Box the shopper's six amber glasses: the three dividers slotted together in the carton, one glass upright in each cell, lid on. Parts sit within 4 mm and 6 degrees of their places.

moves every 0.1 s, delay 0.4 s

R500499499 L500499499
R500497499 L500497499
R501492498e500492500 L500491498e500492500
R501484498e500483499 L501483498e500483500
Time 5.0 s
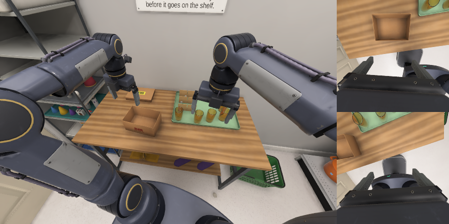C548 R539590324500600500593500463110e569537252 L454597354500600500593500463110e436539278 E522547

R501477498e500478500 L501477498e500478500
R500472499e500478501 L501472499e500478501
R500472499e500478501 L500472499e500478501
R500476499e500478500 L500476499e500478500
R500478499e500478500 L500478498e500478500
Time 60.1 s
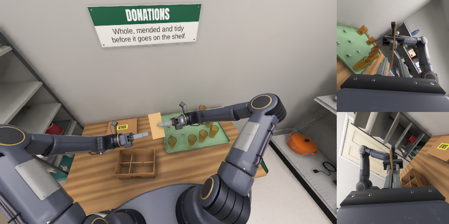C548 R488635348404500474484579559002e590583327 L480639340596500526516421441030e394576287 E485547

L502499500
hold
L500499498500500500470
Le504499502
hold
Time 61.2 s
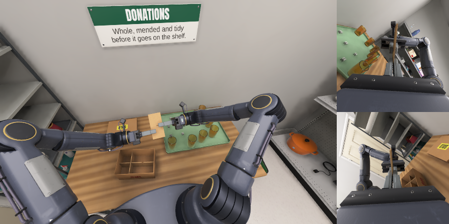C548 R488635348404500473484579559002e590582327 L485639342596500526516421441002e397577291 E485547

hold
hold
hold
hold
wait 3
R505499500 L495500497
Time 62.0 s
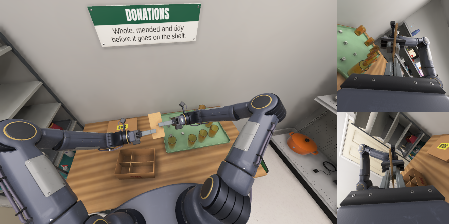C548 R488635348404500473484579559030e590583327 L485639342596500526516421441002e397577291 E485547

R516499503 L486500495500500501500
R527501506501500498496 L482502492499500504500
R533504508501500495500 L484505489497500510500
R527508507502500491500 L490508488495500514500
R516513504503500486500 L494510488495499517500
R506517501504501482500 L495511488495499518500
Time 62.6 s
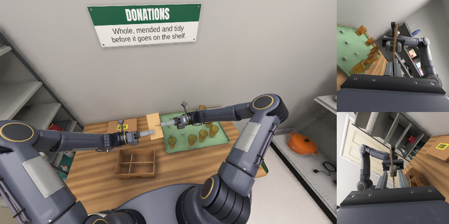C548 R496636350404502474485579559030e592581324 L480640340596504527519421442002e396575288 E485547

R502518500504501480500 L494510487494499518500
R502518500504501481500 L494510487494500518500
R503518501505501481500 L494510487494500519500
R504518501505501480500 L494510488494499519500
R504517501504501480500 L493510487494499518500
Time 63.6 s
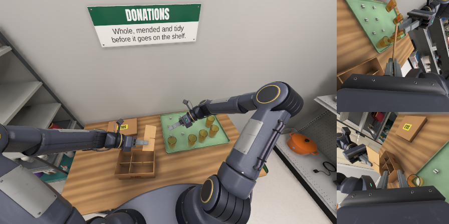C548 R505653353423561480533564569026e581563318 L473651328573565522567439458002e412550273 E485547

R505515501504501481500 L492508487494499518500
R505516501504501481500 L492508487494499518500
R506516501504501481500 L492508486494499518500
R506515501504501481500 L492508486494499518500
R506515501505501480500 L492507486495499519500
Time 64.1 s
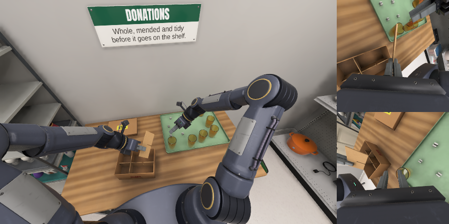C548 R507661355446583486551546572026e569557317 L470655323551585515583457464002e425543269 E485547

R506514500504500481500 L492507487495499518500
R505513500504500483500 L492506488495499516500
R505511501503501485500 L493505490495499514500
R504508501503501487500 L494503491496499512500
R504506500503501490500 L496502493498500509500
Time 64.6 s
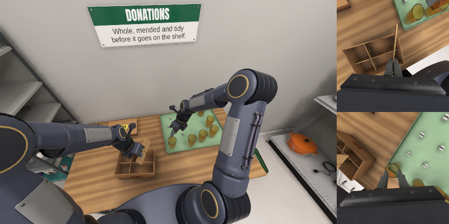C548 R510670356479598494565519574026e553553318 L465660316518598506594485469002e443539267 E485547

R503504499502500493500 L497502494498500506500e518502500
R501503499501500495500 L498501496499500504500
R500501500 L499500498
hold
R500499499
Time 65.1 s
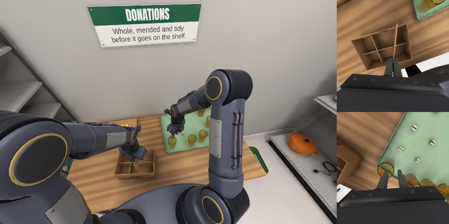C548 R512674356497600498567503574026e540553318 L463661312501600501595499470002e455539266 E485547

hold
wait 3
L500508499
L500516499
L500520499499499500500
L501517499500497500500
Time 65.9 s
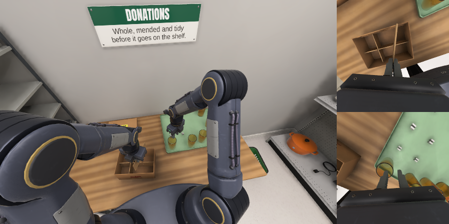C548 R512674356499600498568502574026e538553318 L462661312500600501595500470002e457539266 E485547

L501512499500495500500
L501506499500493500500
L502503499500492500500
L502502499500492500500
L502502498500492500500
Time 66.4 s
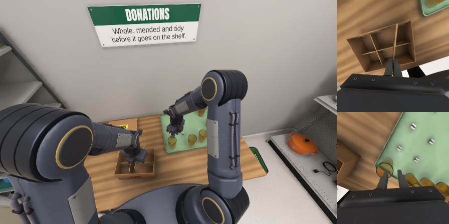C548 R512674356499600498567502574026e538553318 L463669312500600500596500472002e460543274 E485547

L501503499501492500500
L501503499501492500500
L502503499500492500500
L502502499500492500500
L502503499500492500500
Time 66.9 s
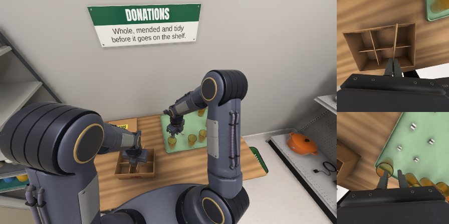C548 R512674356499600498567502574026e538553318 L464671312500600500599500486002e463544275 E485547

L501505498500493500500
L501508498500495500500
L501512499500497500500
L500516499
L500516499
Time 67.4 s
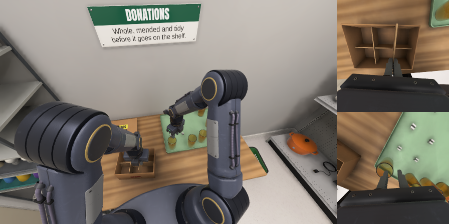C548 R512674356499600498567502574026e538553318 L464673312500600500600500501002e465545276 E485547

L500514499
L500508499
hold
hold
hold
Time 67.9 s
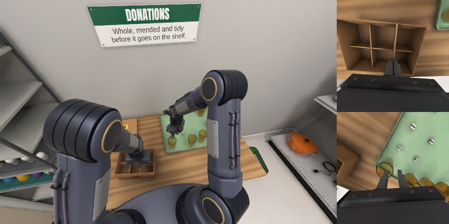C548 R512674356499600498567502574026e538553318 L465681312499600500600501505002e467549283 E485547

L499501499
L499503499
L499505499
L500505499
L500505499
L500506499
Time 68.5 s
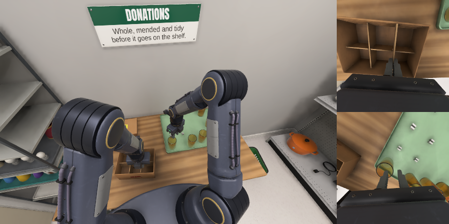C548 R512674356499600498567502574026e538553318 L465682312499600500600501504002e466550285 E485547

L500506499
L500505499
L500505499
L499506499
L499506499
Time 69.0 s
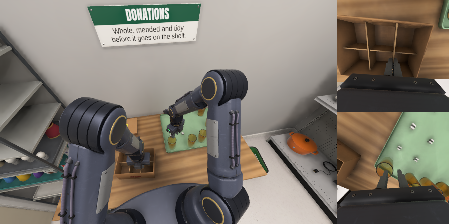C548 R512674356499600498567502574026e538553318 L465685312499600500600501504002e467553287 E485547

L500505499
L500505499
L500505500
L500504500
L500504499
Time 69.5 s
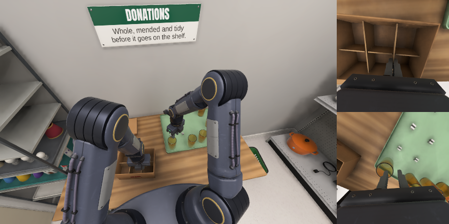C548 R512674356499600498567502574026e538553318 L464689312499600500600501504002e467555290 E485547

L500503499
L500503499
L500500499
hold
hold
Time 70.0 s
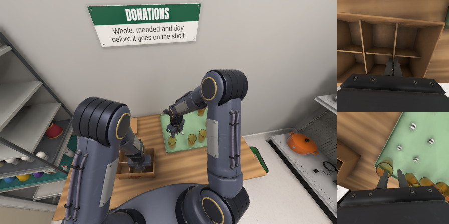C548 R512674356499600498567502574026e538553318 L465691312499600500600501504002e467556292 E485547

hold
hold
hold
L499500499500500500522
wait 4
L500499499
R500502499 L500495499
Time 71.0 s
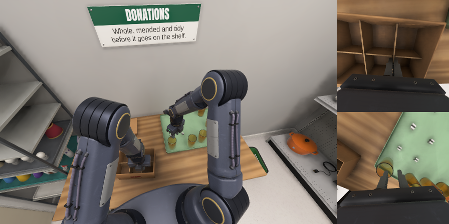C548 R512674356499600498567502574026e538553318 L464691312500600500600500504002e466556292 E485547

R500509499 L500484499
R500515499 L500471499
R500517498 L500458499
R500516498 L496451500500499500533
R501513499 L486450503500497500500
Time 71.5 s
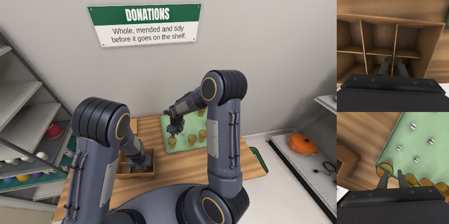C548 R512676356499600498567502574026e537554319 L464688312499600500600501504024e466555290 E485547

R500509499500500500474 L473459507500494500500
L460474512500491500500
L451487516500489500500
R500499500 L448494517500488500500
L446495517500488501500
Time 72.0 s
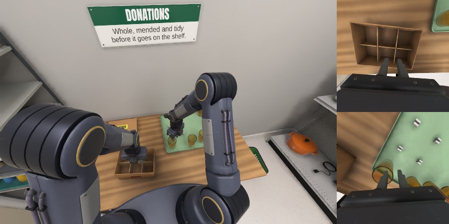C548 R512684356499600498567502574026e535558323 L459666314500600500600500509038e460541271 E485547

L446496517500488501500
L448496516500488500500e482508516
L447496516500488500500e482509517
L447496516501488500500e482511518
L447496517501488501500e480512519
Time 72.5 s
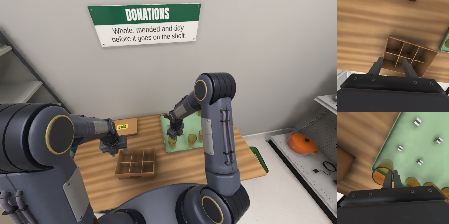C548 R512684356499600498567502574005e535558323 L433661322500600500596500529057e448542275 E485547

L447496517500488501500e479514519
L449496516500489500500e479516520
L449496516500489500500
L452496515501489501500
L457497514501490501500
